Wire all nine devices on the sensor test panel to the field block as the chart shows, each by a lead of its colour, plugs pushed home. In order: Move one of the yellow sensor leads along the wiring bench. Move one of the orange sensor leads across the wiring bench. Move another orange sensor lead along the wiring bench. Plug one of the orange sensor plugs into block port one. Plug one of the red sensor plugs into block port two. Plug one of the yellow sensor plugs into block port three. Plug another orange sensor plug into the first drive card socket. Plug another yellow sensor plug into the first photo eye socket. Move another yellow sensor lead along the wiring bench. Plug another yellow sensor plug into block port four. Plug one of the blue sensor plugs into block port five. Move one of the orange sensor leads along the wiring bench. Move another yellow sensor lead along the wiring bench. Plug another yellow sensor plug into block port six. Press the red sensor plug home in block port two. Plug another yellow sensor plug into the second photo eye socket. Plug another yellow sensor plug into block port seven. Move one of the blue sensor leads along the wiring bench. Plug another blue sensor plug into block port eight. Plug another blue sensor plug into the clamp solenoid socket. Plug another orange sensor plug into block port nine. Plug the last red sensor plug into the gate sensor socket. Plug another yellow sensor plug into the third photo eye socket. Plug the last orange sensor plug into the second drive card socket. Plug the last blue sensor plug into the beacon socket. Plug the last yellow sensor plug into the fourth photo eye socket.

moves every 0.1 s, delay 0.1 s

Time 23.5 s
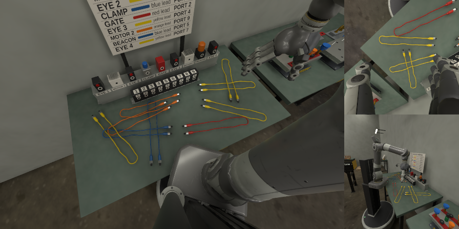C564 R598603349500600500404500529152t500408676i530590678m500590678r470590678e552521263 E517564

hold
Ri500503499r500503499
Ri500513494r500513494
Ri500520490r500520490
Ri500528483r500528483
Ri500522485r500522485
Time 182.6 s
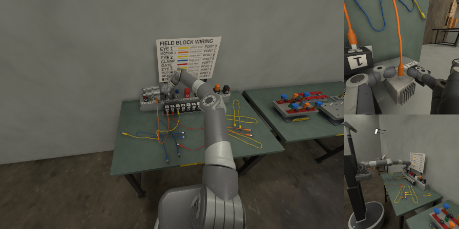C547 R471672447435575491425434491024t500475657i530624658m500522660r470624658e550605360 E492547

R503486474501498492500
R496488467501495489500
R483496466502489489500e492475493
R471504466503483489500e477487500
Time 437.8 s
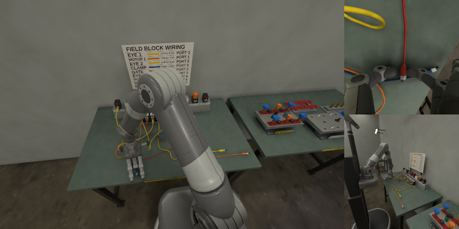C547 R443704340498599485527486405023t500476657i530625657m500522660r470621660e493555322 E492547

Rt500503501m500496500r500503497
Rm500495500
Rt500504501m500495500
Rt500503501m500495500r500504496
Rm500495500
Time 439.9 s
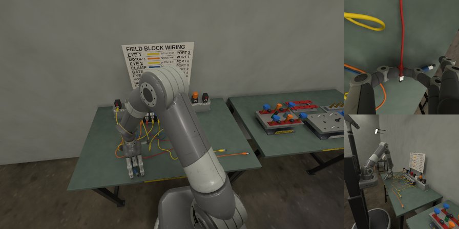C547 R445697341499599484523485404005t500483657i530600674m500512659r470599674e498550320 E492547

R533468522494520499500i500497501r500497501
R538468525493523499500i500496501
R539468526493524500500r500498501e530487494
R540469527492524501500e527489494
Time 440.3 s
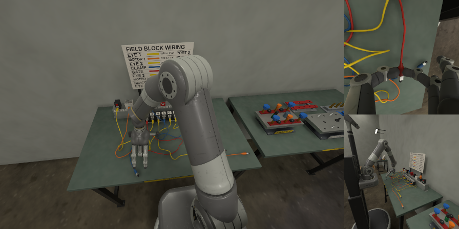C547 R460683351493597477493476403005t500483657i530595676m500512659r470596676e512542317 E492547

R538471528492525502500
R532478535492526502500
R526485542492527503500
R518492550493529504500
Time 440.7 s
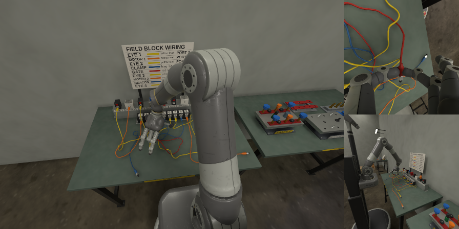C547 R473672362481594472462466414005t500483657i530594676m500512659r470595676e520541317 E492547

R513498555493530505500
R510501556494531506500
R510501557495531507500
R510501557496531508500e512518521
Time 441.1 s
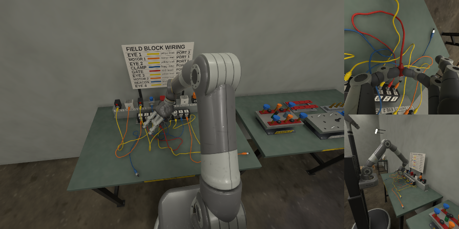C547 R480670385461589475431454444005t500483657i530594676m500512659r470595677e527547327 E492547

R510502556497530508500e511517519
R508503553498526508500e511517518
R506505548500521508500e510518517
R502507540500514507500
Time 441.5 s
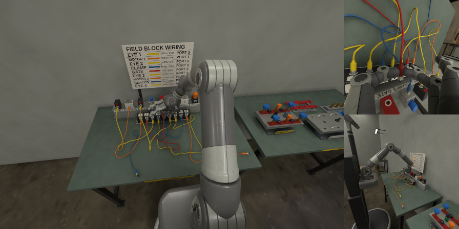C547 R484670413442581493420442484005t500483657i530594676m500512659r470595677e533558339 E492547

R500508532500507506500
R498507522501503505500
R498506513501501503500
R498502505
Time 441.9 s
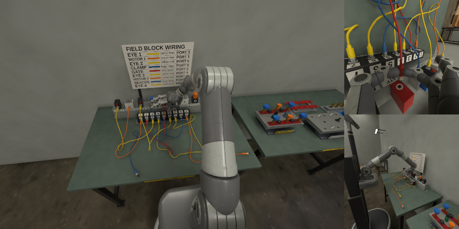C547 R484673426435576498424435492005t500483657i530594676m500512659r470595677e535566345 E492547

R499500501
R500500500
hold
hold
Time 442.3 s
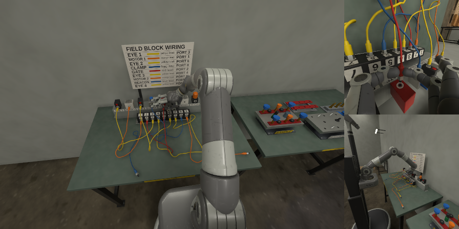C547 R484673427435576499424435492005t500483657i530594676m500512659r470595677e535566345 E492547

R500500502
R500499504498499500500
R499499506497498500500
R499500508497498500500
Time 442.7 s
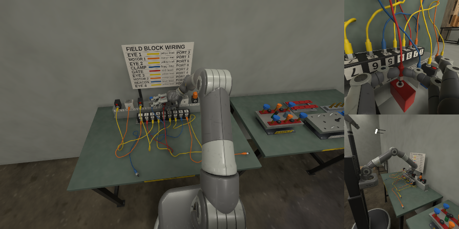C547 R484673428435576496425435493005t500483657i530594676m500512659r470595677e535569347 E492547

R499500508
R498501506
R498501506
R498501507500500500500
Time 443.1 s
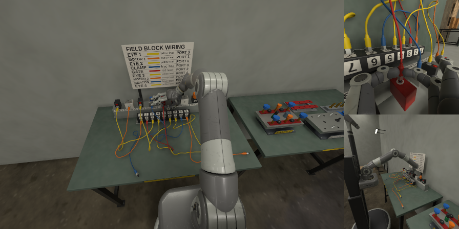C547 R483673431435576494425435493005t500483657i530594676m500512659r470595677e534572349 E492547

R499500508
R499500510
R499500511
R498500510
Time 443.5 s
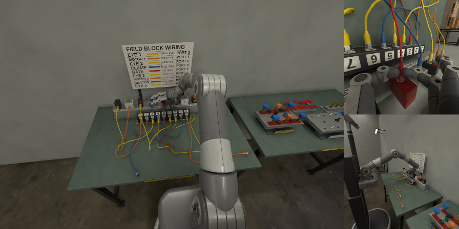C547 R483673434435575494425434493005t500483657i530594676m500512659r470597675e534575352 E492547

R498500508
hold
hold
R499500504
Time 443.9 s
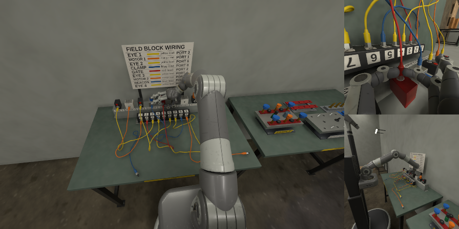C547 R483673434434575494425434493005t500483657i530594676m500512659r470598675e534576352 E492547

R499501500t500510495m500483490r500498501
R499501500t500503498m500494497r500499500
Rt500499500m500501500r500499500
Rt500498500m500502500r500500501
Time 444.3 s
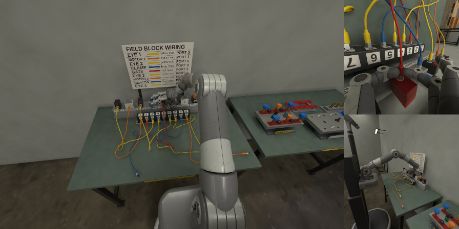C547 R483673434435575494425434493006t500482657i530594676m500512660r470598675e534575351 E492547

Rt500497500m500503500r500500501
R499501500t500496500m500504500r500499500
Rt500492500i500513493m500510500r500510494
Rt500493501i500522488m500508500r500513492
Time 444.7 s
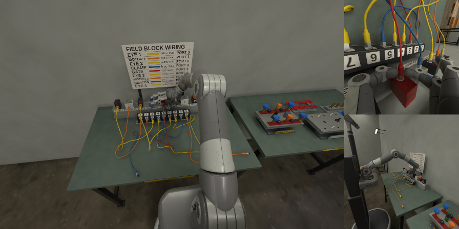C547 R483673434435575494425434493016t500478657i530596675m500517660r470601674e534575351 E492547

Rt500497501r500522484
Rt500500501i500513492r500514489
Ri500511492r500511491
Rr500506495
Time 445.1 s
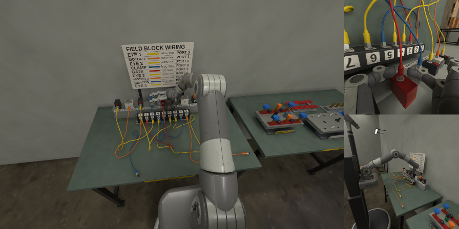C547 R483674433435576494425435493025t500475658i530617663m500523660r470620661e534575351 E492547

Ri500506495
R502497498
R505494494
R508490487500500497500
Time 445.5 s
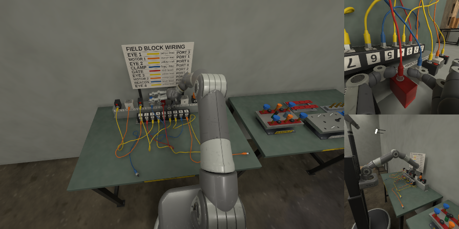C547 R484672432435576494425435493024t500475658i530624657m500523660r470624657e535573350 E492547

R510486479500500494500
R513485470501503491500e491461472
R519488465501507489500e490457465
R529495464500513490500r500501500e495459463
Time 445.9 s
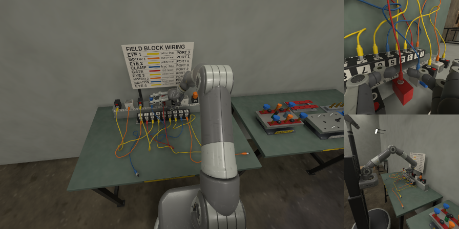C547 R490667420444583499417444497024t500475658i530624657m500523660r470624657e532557338 E492547

R540504465499518491500e500465463
R547508466499522492500e502470465
R549509467499523492500
R549508467498523492500
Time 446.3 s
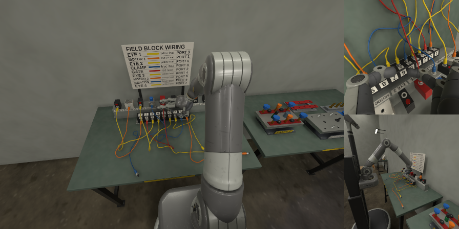C547 R510670405457589514414455525024t500475658i530624657m500523660r470625657e533543322 E492547

R550508467498524493500
R550507467497524493500
R550506467496524493500
R549506467496524493500
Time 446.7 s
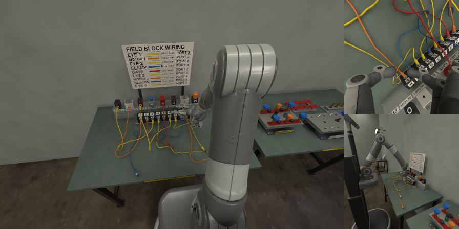C547 R533673390473593524427464558024t500475658i530624657m500523660r470625657e534535310 E492547

R549506467495524493500
R549507468494523494500
R549509468494523494500
R549513469494523495500
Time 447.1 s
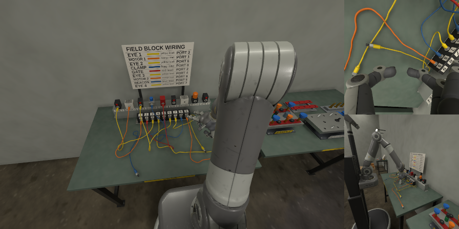C547 R555677375490597524450475583024t500475658i530624657m500523660r470625657e535533303 E492547

R548516469494523496500e498504509
R547518471493522496500
R542518474493520496500
R532514480495515497500
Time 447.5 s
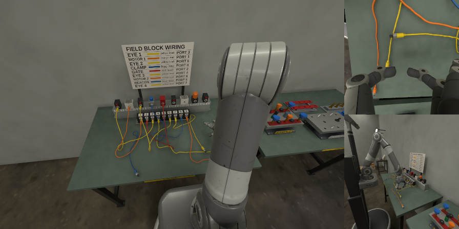C547 R573683363500599517477484596024t500475658i530624657m500523660r470625657e535534306 E492547

R521509487497509498500
R510504494498504499500
hold
R500500501500500499500
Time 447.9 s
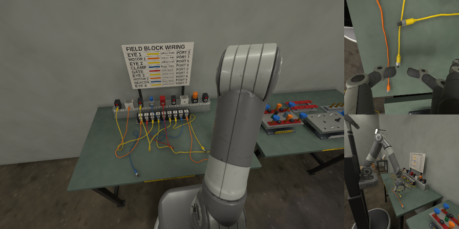C547 R581686358504599513489488599024t500475658i530624657m500523660r470625657e536536311 E492547

hold
R500500500
R500501500
R500506500
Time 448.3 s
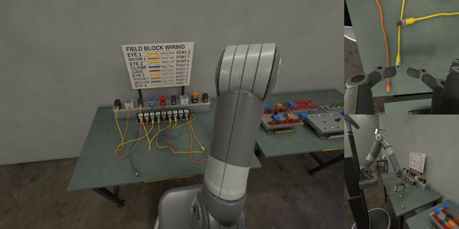C547 R581687358504599513489488599024t500475658i530624657m500523660r470625657e536537312 E492547

R500512500
R500520500500501501500
R501527499500502501500
R501527499
